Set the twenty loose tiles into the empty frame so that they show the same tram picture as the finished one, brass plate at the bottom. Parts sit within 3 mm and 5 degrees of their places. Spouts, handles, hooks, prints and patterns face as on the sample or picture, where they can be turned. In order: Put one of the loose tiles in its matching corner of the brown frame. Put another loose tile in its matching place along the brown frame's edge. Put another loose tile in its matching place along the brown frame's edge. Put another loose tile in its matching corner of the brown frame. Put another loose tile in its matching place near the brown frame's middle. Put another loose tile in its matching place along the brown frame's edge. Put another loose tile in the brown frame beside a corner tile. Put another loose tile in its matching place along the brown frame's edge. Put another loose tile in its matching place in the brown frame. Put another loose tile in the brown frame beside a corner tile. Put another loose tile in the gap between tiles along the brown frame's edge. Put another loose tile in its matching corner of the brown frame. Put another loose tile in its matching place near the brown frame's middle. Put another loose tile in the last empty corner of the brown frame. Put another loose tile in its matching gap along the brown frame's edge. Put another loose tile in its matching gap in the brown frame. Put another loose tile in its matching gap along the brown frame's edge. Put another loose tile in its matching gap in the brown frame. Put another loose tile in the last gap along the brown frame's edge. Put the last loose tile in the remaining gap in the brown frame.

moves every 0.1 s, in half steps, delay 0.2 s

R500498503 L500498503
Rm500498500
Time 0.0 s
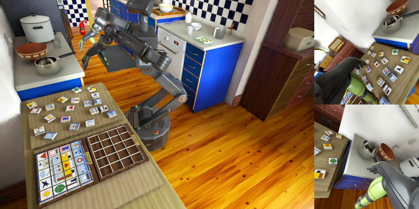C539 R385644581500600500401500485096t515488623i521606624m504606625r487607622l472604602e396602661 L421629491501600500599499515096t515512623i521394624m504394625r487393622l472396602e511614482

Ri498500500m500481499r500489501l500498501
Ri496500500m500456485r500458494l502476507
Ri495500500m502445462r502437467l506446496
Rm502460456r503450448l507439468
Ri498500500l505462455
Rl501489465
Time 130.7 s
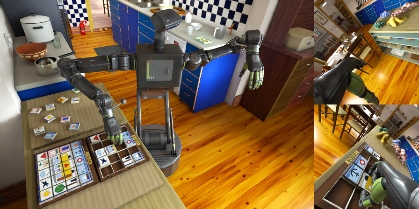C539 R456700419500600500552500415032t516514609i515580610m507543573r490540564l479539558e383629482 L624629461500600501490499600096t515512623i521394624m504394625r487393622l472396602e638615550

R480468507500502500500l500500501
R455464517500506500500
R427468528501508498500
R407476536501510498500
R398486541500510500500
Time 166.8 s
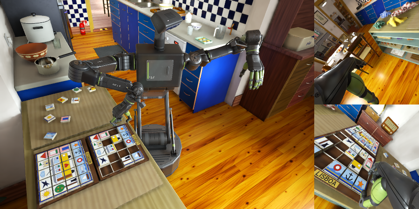C539 R460689437500600500414500449032t515514609i515580610m507543574r490540566l479539559e411617453 L624629460500600501491499600096t515512623i521394624m504394625r487393622l472396602e639615548

B523529447
B528534437
R504500495 B530537431
B531537430
B529536432
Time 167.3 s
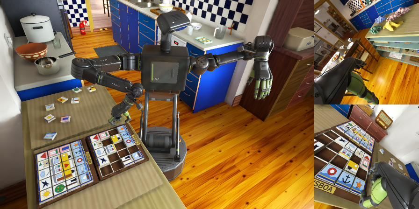C539 R459689437500600500406499465032t515514609i515580610m507543574r490540566l479539560e413617462 L624629431500600501508499600096t515512623i521394624m504394625r487393622l472396602e655615510

B526532439
B521526450
B515519465
B508510481
hold
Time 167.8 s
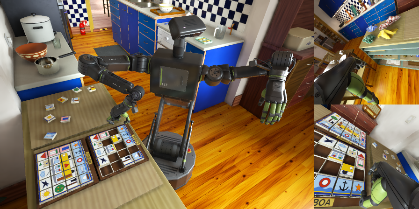C539 R457689436499600500401499487032t515514609i515580610m507543574r490540566l479539560e417617472 L616629394500600501530499595096t515512623i521394624m504394625r487393622l472396602e664615469

hold
hold
hold
hold
hold
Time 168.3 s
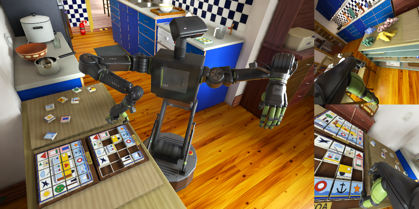C539 R455689437500600500401500489032t515514609i515580610m507543574r490540566l479539560e417617472 L614628392500600501532499595096t515512623i521394624m504394625r487393622l472396602e664615467

hold
hold
R488500503500498500500
R475500504500496500500
R455498507500490500500
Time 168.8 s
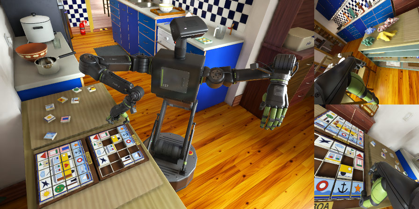C539 R456689437499600500401499489032t515514609i515580610m507543574r490540566l479539560e417617473 L615629392500600501532499595096t515512623i521394624m504394625r487393622l472396602e664615467

R434498511500486500500
R410500518500482500500
R393500523498478499500e454522643
R387500528498474499500e468532655
R390498531500474500500e480554659
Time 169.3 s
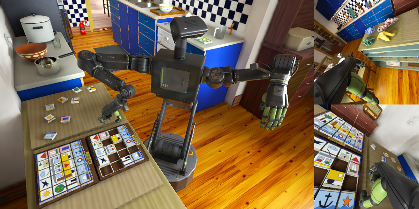C539 R439689440499600500403500477032t515514609i515580610m507543574r490540566l479539560e407621497 L615629392500600501532499595096t515512623i521394624m504394625r487393622l472396602e664615467

R391498536500474500500e498566655
R392500542500474500500
R393500548499474502500
R396502550499474502500
R398500554500474500500
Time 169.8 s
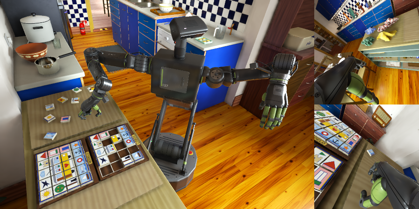C539 R410689449500600500411500455032t515514609i515580610m507543574r490540566l479539560e408636537 L614628392500600501532499595096t515512623i521394624m504394625r487393622l472396602e664615467

R402500559500472500500e545546580
R405500564499472502500e545542568
R409500567499474502500e540532554
R412500572502474501500e534522542
R414500576502474501500e526518529
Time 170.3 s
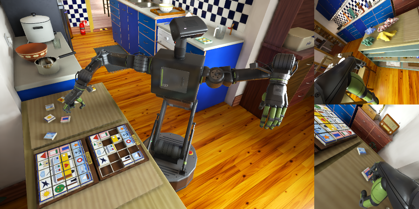C539 R383689465500600499424500435032t515514609i515580610m507543574r490540566l479539560e420647558 L614628392500600501532499595096t515512623i521394624m504394625r487393622l472396602e664615467

R419502579499474502500e522514524
R422506582499474502500e515512516
R428514584502474501500e508510506
R434520583502474501500e501510498
R446528570500478503500
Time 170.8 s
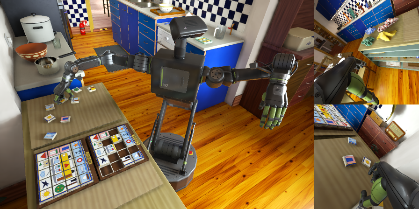C539 R361690487500600499441499419032t515514609i515580610m507543574r490540566l479539560e425651563 L614628392500600501532499595096t515512623i521394624m504394625r487393622l472396602e664615467

R460532555500484503500
R476528532502492501500
R491520513502496501500
R498512503
hold
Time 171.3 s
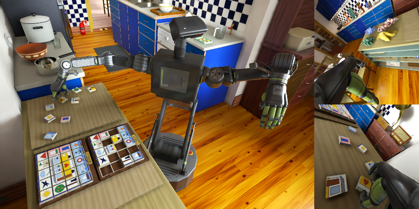C539 R350698502500600499453499411032t515514609i515580610m507543574r490540566l479539560e424653562 L614628392500600501532499595096t515512623i521394624m504394625r487393622l472396602e664615467

hold
hold
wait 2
R502498494
hold
hold
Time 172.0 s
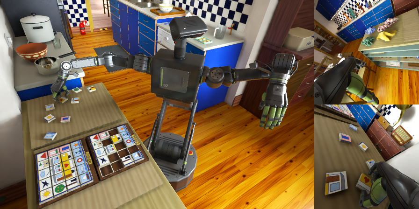C539 R350699502499600500454499411032t515514609i515580610m507543574r490540566l479539560e424653562 L614628392500600501532499595096t515512623i521394624m504394625r487393622l472396602e664615467

R501498498
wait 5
R500506500
R500512500
R498514499
R500512497
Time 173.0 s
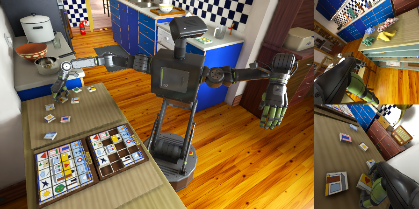C539 R350700502499600500454499411032t515514609i515580610m507543574r490540566l479539560e425653562 L614628392500600501532499595096t515512623i521394624m504394625r487393622l472396602e664615467

R500508497
R501502498
hold
Rt501504497i501495498
hold
Rt501504498
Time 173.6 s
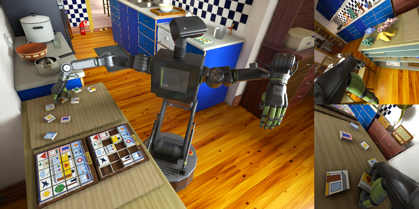C539 R350702502499600500454499411032t515514609i515580610m507543574r490540566l479539560e425654562 L614628392500600501532499595096t515512623i521394624m504394625r487393622l472396602e664615467

Rt500500501i499500500
Rt499504500i500496499m500501498r500500498l500501498
Rt500509499i501491498m500500497r500500497l501500497
Rt500511498i501490497m500500497l501500497
Rt501513496i502488495m500500497r500500497l501500497
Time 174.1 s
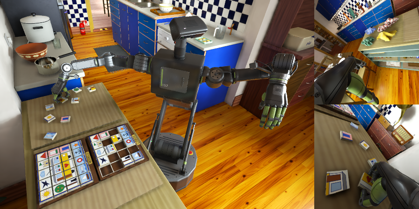C539 R350702502499600500454499411027t516517608i516576608m507544573r490540565l479539559e425654562 L614628392500600501532499595096t515512623i521394624m504394625r487393622l472396602e664615467

Rm500500497r500500497
Ri502488496m500500497r500500497l500500498
Rm500500497r500500497l500500498
Rm500500497l500500498
R501488498m500500497r500501497l500501498
R502478497
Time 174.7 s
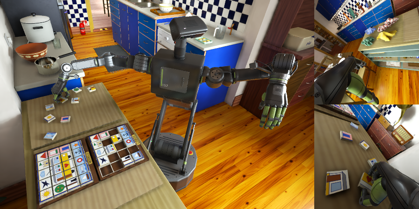C539 R350702502499600500454499411026t516518607i516576608m507544566r491540559l479539554e425654562 L614628392500600501532499595096t515512623i521394624m504394625r487393622l472396602e664615467

R515464486500502500500m500501498l500501499
R531454471501504498500r499501499l500501499
R556456452501508498500e512500514
R575464436500512500500
R585478429500512500500m500501499r500501499l500501499
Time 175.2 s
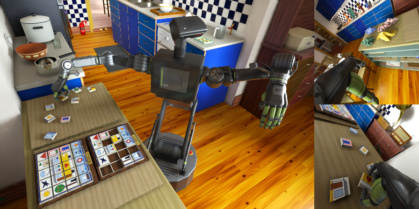C539 R357693497500600500451500413026t516519607i516576608m507544563r490541557l478541552e426652564 L614628392500600501532499595096t515512623i521394624m504394625r487393622l472396602e664615467

R586490427500512500500e507494510
R587498425500514500500e498496499
R587498425501514498500e488494489
R587498425500512497500e482490484
R585498426498512499500e473486473
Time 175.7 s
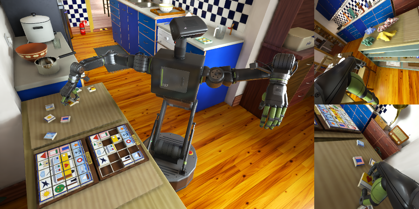C539 R380690477499600500441500419027t516519607i516576608m507545563r490542556l478542551e427651565 L614628392500600501532499595096t515512623i521394624m504394625r487393622l472396602e664615467

R585500426500514500500e464482461
R587500425501514498500e455474447
R586498424500514497500e449468430
R585500426500512497500
R585498426500512500500
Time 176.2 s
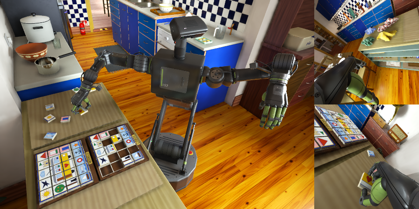C539 R403691458499600500432500427027t516519607i516576608m507545562r490542556l478542551e416645553 L614628392500600501532499595096t515512623i521394624m504394625r487393622l472396602e664615467

R586500427500514500500
R585498426500514500500
R585498426500514500500
R586498424500514500500e494438339
R587498425498514499500e514446339
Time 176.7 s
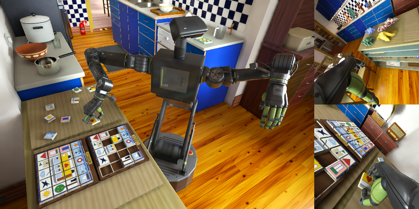C539 R426691438499600500424499435027t516519607i516576608m507545562r490542556l478542551e405629519 L614628392500600501532499595096t515512623i521394624m504394625r487393622l472396602e664615467

R586498427498512499500e530462348
R588500428500512500500e542474355
R586504427500512500500e558482361
R584508430500512500500e564492376
R572510439498510499500e560502402
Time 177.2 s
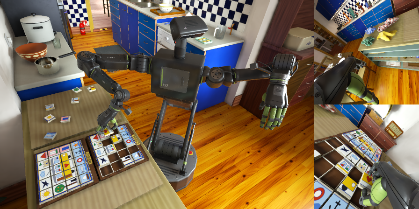C539 R449691418499600500417499445027t516519607i516576608m507545562r490542556l478542551e413619479 L615629392500600501532499595096t515512623i521394624m504394625r487393622l472396602e664615467

R557512453498508499500
R534514471498506499500
R517514487
R505508496
hold
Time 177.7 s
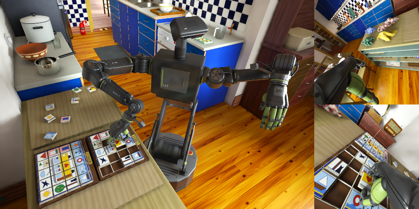C539 R462695407500600500413499451027t516519607i516576608m507545562r490542556l478542551e424621461 L615629392500600501532499595096t515512623i521394624m504394625r487393622l472396602e664615467

R499498502500500500500
hold
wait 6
R496498505
hold
hold
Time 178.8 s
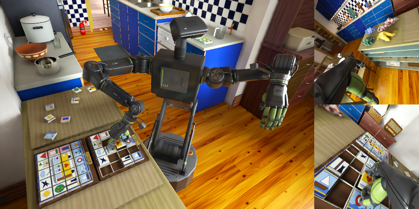C539 R462696407500600500413500450027t516519607i516576608m507545562r490542556l478542551e424621461 L615629392500600501532499595096t515512623i521394624m504394625r487393622l472396602e664615467

hold
R497504500
R496512499
R497514500
R499512502t501509497i501491497
R499506502t500503499i500497499
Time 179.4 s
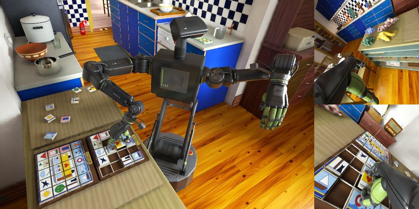C539 R462697407500600500413500451027t516519607i516576608m507545562r490542556l478542551e424623461 L615629392500600501532499595096t515512623i521394624m504394625r487393622l472396602e664615467

Rt499499500i500501500
Rt499496501i500503500
Rt499496503i499503502
Rt500497502m500499502r500499501l500499501
Rr500499502
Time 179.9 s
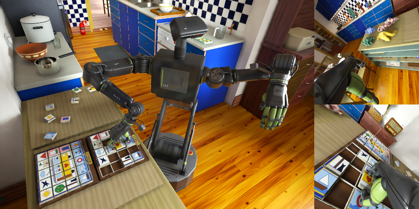C539 R462699407500600500413500450030t516516608i516578608m507545562r490542556l478542551e424623461 L615629392500600501532499595096t515512623i521394624m504394625r487393622l472396602e664615467

R499500502i500502501
R499498502l500500501
hold
hold
R498490503
R495478504
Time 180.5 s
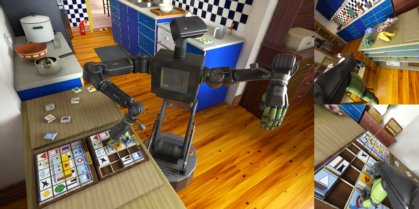C539 R462698407500600500413500450033t516514609i516580610m507544564r490541558l478541552e424623461 L615629392500600501532499595096t515512623i521394624m504394625r487393622l472396602e664615467

R474470511500498500500m500500503r500500502l501500502
R450470520500494500500i500499499m500500506l500500503e466476549
R423476533500490500500t500500499m500500506l501498505
R405482542500488500500m500500505r500500502l500499503
R397490546500486500500m500499504
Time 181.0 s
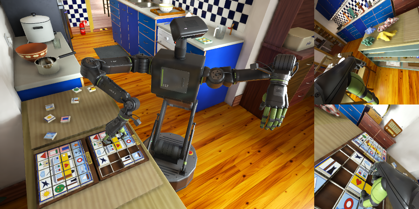C539 R452692411499600500415499447033t516514609i516580610m507544570r490541560l478540556e417619471 L615629392500600501532499595096t515512623i521394624m504394625r487393622l472396602e664615467

R394496546500486500500r500500502l500500502e450512622
R395498544500488500500r500500502e462516619
R396498543500488500500r500500502
R395500544500486500500r500500502l501500501
R395500544500486500500r500500502
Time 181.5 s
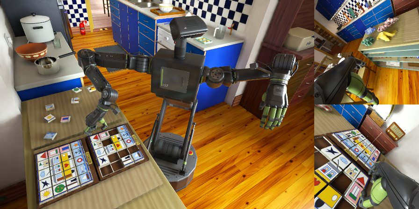C539 R425690423499600500422499437032t516514608i516580609m507543574r490541563l478540559e405623503 L615629392500600501532499595096t515512623i521394624m504394625r487393622l472396602e664615467

R395500544500488500500m500500501
R396500543500488500500r500499501
R396500543500486500500r500499501
R396498543500486500500
R396498543500486500500
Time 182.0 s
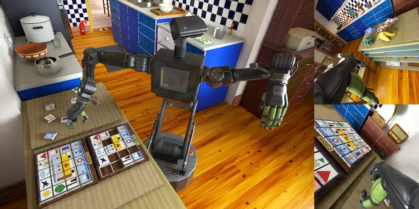C539 R397691435500600500430500428032t516514608i516580609m507543574r490540566l479540559e406632529 L614629392500600501532499595096t515512623i521394624m504394625r487393622l472396602e664615467

R398500544500486500500e512522538
R396502543499486502500e510518527
R396504543499488502500e506510512
R398508541499488502500e502502501
R402516539502486501500
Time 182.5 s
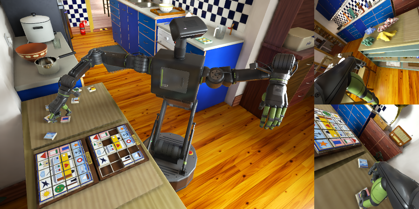C539 R369691447500600499440500420032t516514608i516580609m507543574r490540566l479540559e409637538 L614628392500600501532499595096t515512623i521394624m504394625r487393622l472396602e664616467

R415522534502488501500
R435524527500492503500
R461524516500496503500
R482518507
R493508502
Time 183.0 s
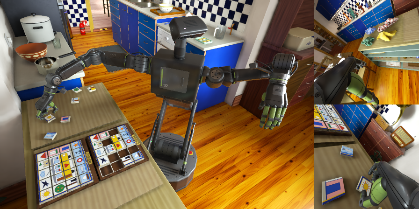C539 R349697455500600500447500415032t516514608i516580609m507543574r490540566l479540559e407635534 L614628392500600501532499595096t515512623i521394624m504394625r487393622l472396602e664615467

hold
R501500498500498500500
hold
hold
hold
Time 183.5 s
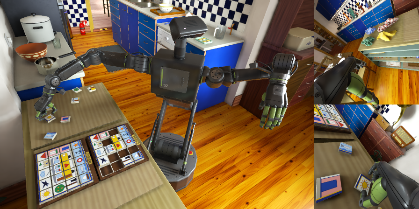C539 R348698455500600500447500415032t516514608i516580609m507543574r490540566l479540559e407635534 L614628392500600501532499595096t515512623i521394624m504394625r487393622l472396602e664615467

hold
R502498497
R505498496
hold
hold
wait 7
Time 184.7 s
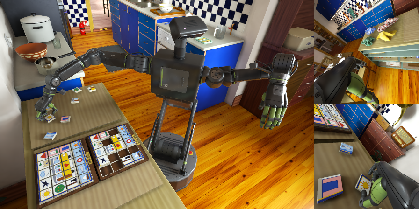C539 R349698455500600500447500415032t516514608i516580609m507543574r490540566l479540559e407635534 L614628392500600501532499595096t515512623i521394624m504394625r487393622l472396602e664615467

R502508501
R503516502500502500500
R503518502
R502514501
R501508498
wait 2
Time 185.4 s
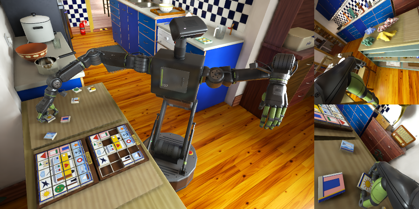C539 R349702456500600500447500415032t516514608i516580609m507543574r490540566l479540559e407635534 L614628392500600501532499595096t515512623i521394624m504394625r487393622l472396602e664615467

Rt501504498i501495498
Rt501505498
hold
Rt500501500i499500500
Rt499505500i500496499m500500497r500500498l500500498
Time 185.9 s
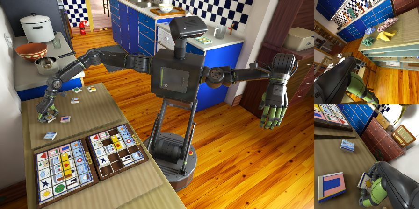C539 R349702456500600500447500415028t517517607i516577608m507543574r490540566l479540559e407635533 L614628392500600501532499595096t515512623i521394624m504394625r487393622l472396602e664615467

Rt500509499i501491498r500500497
Rt500510498i501490497m500500497r500500497l501500497
Rt501512497i502488496m500500497r500500497
Rt501512496i502488496m500500497r500500497l501501498
Rm500500497r500500497l500500498
